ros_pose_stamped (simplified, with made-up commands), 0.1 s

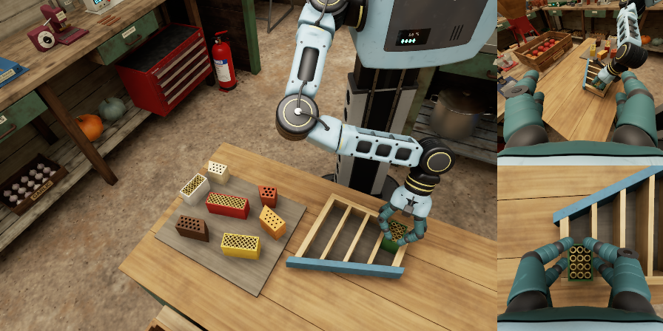R 458 -91 78, 39 -26 -88, -54 -84 1, 11, tips 19 -16 128, 19 11 127, -19 26 131, -19 -25 131. L 516 134 340, 8 -93 -36, -99 -4 -12, 112, tips 19 66 131, 19 -66 131, -19 -66 131, -19 66 131. Base. Camera 830 -352 824, -64 -11 -76, -3 99 -13
right_pose: {position: {x: 0.4583, y: -0.0911, z: 0.0784}, orientation: {x: 0.932, y: -0.271, z: 0.231, w: 0.073}}
right_gripper: {position: 0.0114}
right_thumb: {thumb_x: 0.0186, thumb_y: -0.0162, thumb_z: 0.1285}
right_index: {index_x: 0.0186, index_y: 0.0114, index_z: 0.1268}
right_middle: {middle_x: -0.0186, middle_y: 0.0256, middle_z: 0.1311}
right_ring: {ring_x: -0.0186, ring_y: -0.0254, ring_z: 0.1310}
left_pose: {position: {x: 0.5159, y: 0.1336, z: 0.3400}, orientation: {x: 0.570, y: -0.594, z: 0.441, w: 0.357}}
left_gripper: {position: 0.1117}
left_thumb: {thumb_x: 0.0186, thumb_y: 0.0661, thumb_z: 0.1310}
left_index: {index_x: 0.0186, index_y: -0.0662, index_z: 0.1310}
left_middle: {middle_x: -0.0186, middle_y: -0.0662, middle_z: 0.1310}
left_ring: {ring_x: -0.0186, ring_y: 0.0662, ring_z: 0.1310}
base: {forward: 0.0000, left: 0.0000, turn_left: 0.000}

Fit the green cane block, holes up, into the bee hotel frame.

right_pose: {position: {x: 0.4582, y: -0.0910, z: 0.0785}, orientation: {x: 0.932, y: -0.271, z: 0.231, w: 0.073}}
right_gripper: {position: 0.0378}
right_thumb: {thumb_x: 0.0186, thumb_y: -0.0290, thumb_z: 0.1310}
right_index: {index_x: 0.0186, index_y: 0.0287, index_z: 0.1310}
right_middle: {middle_x: -0.0186, middle_y: 0.0286, middle_z: 0.1311}
right_ring: {ring_x: -0.0186, ring_y: -0.0285, ring_z: 0.1310}
left_pose: {position: {x: 0.5158, y: 0.1336, z: 0.3401}, orientation: {x: 0.570, y: -0.595, z: 0.440, w: 0.357}}
